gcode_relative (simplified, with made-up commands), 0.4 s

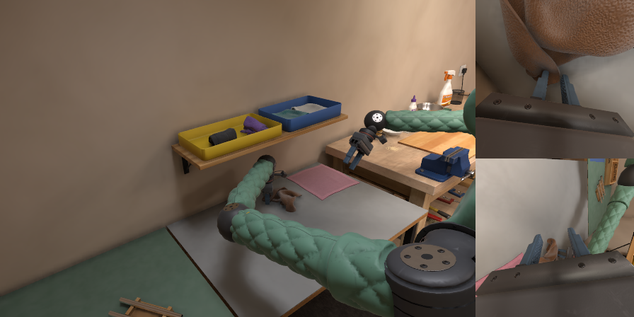R 639 -319 258, 0 71 -71, 0 71 71, 50. L 941 -126 15, 10 -8 -99, -81 57 -13, 25. Camera -49 678 856, 75 -50 -43, -57 -82 -6

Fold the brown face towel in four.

T2 G91 G1 X3.2 Y-2.5 Z0.0 A-0.3 B-1.2 C0.0 S16.1
